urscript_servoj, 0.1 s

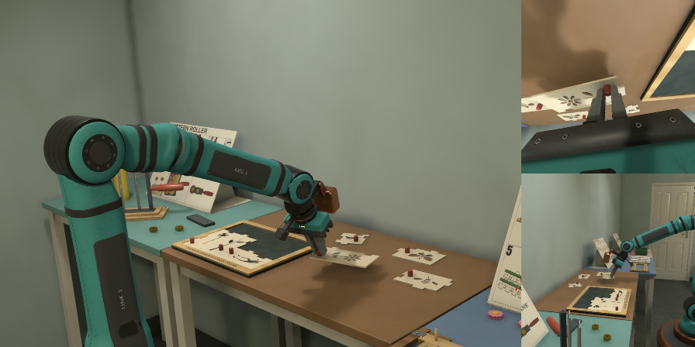R joints -16 -9 123 8 39 -17, 606 178 846, 41 21 -89, -47 89 -1, 12. Camera -192 -1254 1466, 40 88 -24, 90 -43 -7
servoj([-0.2829, -0.1524, 2.1553, 0.1379, 0.6755, -0.2896])
rq_move(228)

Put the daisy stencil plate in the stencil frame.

servoj([-0.2887, -0.1445, 2.1475, 0.2857, 0.7199, -0.5882])
rq_move(255)
